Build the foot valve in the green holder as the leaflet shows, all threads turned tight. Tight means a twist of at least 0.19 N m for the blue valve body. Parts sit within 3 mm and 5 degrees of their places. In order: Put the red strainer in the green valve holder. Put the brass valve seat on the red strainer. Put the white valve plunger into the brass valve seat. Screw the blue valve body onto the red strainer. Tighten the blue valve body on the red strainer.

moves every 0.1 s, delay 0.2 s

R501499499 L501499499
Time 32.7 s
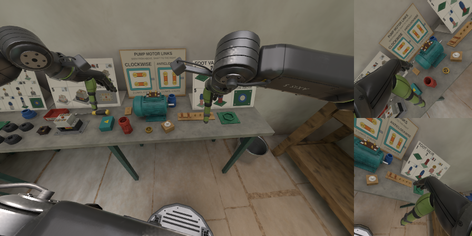C546 R527567331500600500521500598096t515488623i521606624m504606625r487607622l472604602e596530290 L431568347500600501479501402096t515512623i521394624m504394625r487393622l472396602e373537269 E512546

hold
Ri501500500r500489501l500498501
Ri502500500m501500500r500458494l502476507
Ri502500500m502500500r502437467l506446496
Rm502500500r503450448l507440468
Rl505463455
Rl501490465
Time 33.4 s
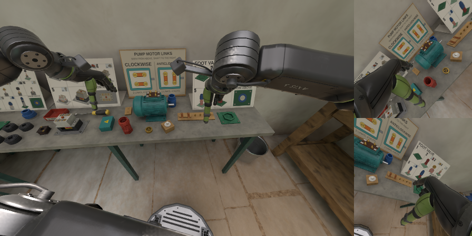C546 R527567331500600500521500598096t515488623i523605624m505606625r488561613l474575609e596530290 L431568347500600501479501402096t515512623i521394624m504394625r487393622l472396602e373537269 E512546

Rl500500486
Rr500501495l500501494
B500503501
B500511505
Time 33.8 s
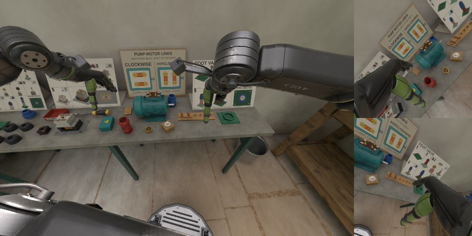C546 R527567331500600500521500598096t515488623i523606624m506606625r490539570l478538562e596530290 L431568347500600501479501402096t515512623i521394624m504394625r487393622l472396602e373537269 E512546

B500521510
B500531515
B500540519
B500547523
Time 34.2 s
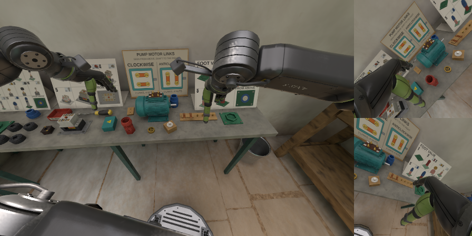C546 R526567331500600500521500598096t515488623i523606624m506606625r490540566l479539560e592530292 L430567347500600501479501402096t515512623i521394624m504394625r487393622l472396602e369537269 E512546

L498499499 B500552525
B500555526
B499554525
B499553525
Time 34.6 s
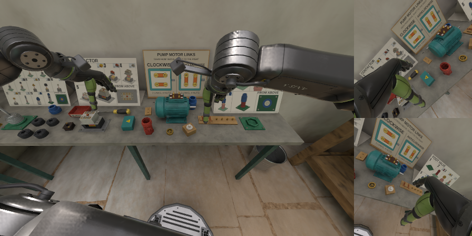C546 R527567331500600500521500598096t515488623i523606624m506606625r490540566l479539560e592530292 L430568347500600501479501402096t515512623i521394624m504394625r487393622l472396602e370537268 E512546

B499550524
B500544522
B500536517
B500527513
